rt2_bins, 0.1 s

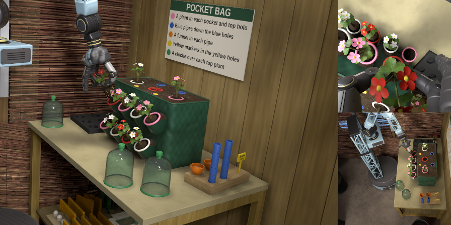R 438 -285 282, 21 -23 -95, 2 97 -23, 7, tips 0 -18 157, 30 95 177, 0 13 160, -30 95 176. Camera -953 -1412 682, 84 47 -27, 52 -85 11

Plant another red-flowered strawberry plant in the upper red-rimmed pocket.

0 129 127 125 128 126 130 255 128 128 128 128 128 128 128 128 128 128 128 128
